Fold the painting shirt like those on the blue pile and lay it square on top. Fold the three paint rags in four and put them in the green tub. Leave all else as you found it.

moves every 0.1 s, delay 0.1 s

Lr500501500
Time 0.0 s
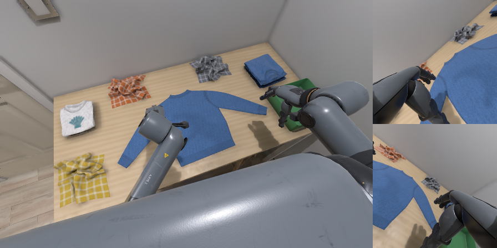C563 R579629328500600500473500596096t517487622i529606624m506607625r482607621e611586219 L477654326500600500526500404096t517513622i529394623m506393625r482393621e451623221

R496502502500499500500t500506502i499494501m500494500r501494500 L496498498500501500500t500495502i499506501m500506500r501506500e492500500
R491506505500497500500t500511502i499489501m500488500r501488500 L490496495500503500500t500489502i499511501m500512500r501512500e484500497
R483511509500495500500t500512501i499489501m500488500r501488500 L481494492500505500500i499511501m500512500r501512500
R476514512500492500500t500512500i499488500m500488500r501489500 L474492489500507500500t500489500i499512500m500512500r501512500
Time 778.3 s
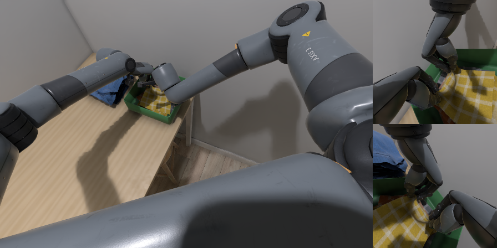C563 R480654367500600500497500600000t516538624i524551625m506551624r487548621e558558328 L460653377500600500425500433000t517460624i524443624m506446626r487451621e411577283

hold
hold
R501500500
hold
R501500500502500499500t503521491i499490496m500498497r500504500 L499500500501500499500t503481492i499508497m500506496r500496500
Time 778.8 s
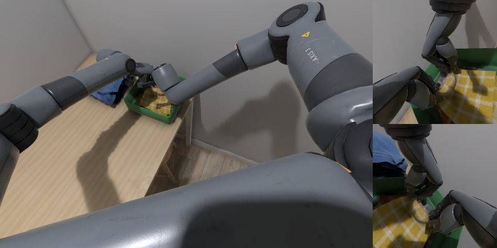C563 R480654367500600500497500600000t516538624i524551625m506551624r487548621e559558328 L461653377500600500425500433000t517460624i524443624m506446626r487451621e412577283

R501500501503500499500t502504497i500503499m500507499r499512500 L500500500503500499500t501498497i500499499m500497498r499490500
R501501501504500498500t501492500i501512500m500510500r499516500 L500501500504500499500t500510500i501493501m500490500r499487501
R501501501504501498500t501489500i501513499m500512501 L500501501504500498500t500513500i501493500m500490499r499491500
R500501501504501498500t501487501i501512499r499508500 L501501501504500498500t500514501i501494501m500491500r499492500
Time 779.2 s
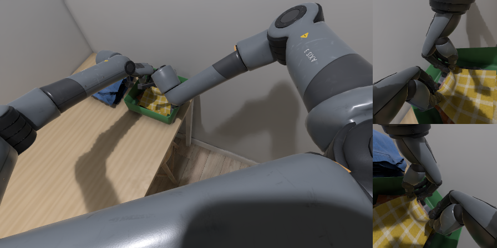C563 R481654368502600505497496600006t517536623i524558625m506559624r486560621e558559328 L460654377502600505425504434007t517463623i525439624m506440625r486440622e410579282

R500501501504500498500t500494500i500505499m500504500 L501501501504500498500t500506500m500497499
R501501501504500498500t500499500i500501500 L501501500503500499500t500501500m500499500
R501500501504500499500e497500500 L501500500503500499500
Re496497501 L501500500i500501500
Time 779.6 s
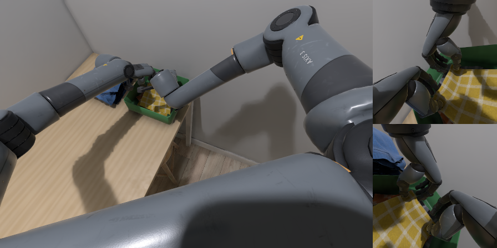C563 R481655369505599510497490599021t517528623i525566624m506565624r486565621e556560328 L461654378504599510426509434021t517472623i525434625m506434624r486435621e409580280

R500500500i500499500
hold
hold
hold
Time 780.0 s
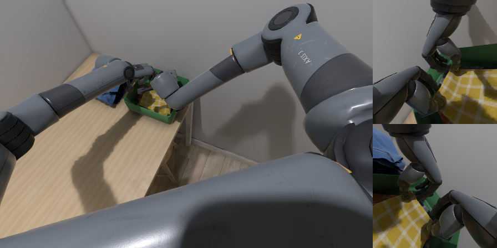C563 R481654369505599512497489599020t517528623i525565624m506565624r486566621e556559328 L461654378504599511426510434020t517472623i525435625m506434624r486435621e409580280

hold
hold
L501500500
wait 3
R501496500501500499500 L500497501501500499500
R502493500 L501493501
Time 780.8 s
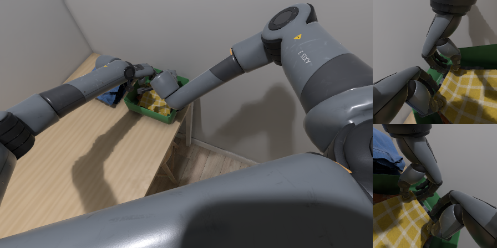C563 R481654369505599512497489599020t517528623i525565624m506565624r486566621e556559328 L461654378504599511426510434020t517472623i525435625m506434624r486435621e409580280

R503489500501500499500 L501489502502500499500
R503486500502500499500 L501486502503500499500
R503483499502500499500 L500483502503500499500
R504482498502500499500 L499482500502500499500
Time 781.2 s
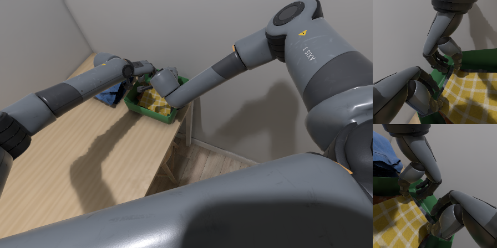C563 R482649369506599514497486599020t517528623i525565624m506565624r486566621e558556328 L462649379506599514426514434020t517472623i525435625m506434624r486435621e406578279

R504481496 L498482499e491488498
R504481494499500500500 L497482497e491488499
R503481493 L496481495499500501500
R502482491498500500500 L494482494498500501500
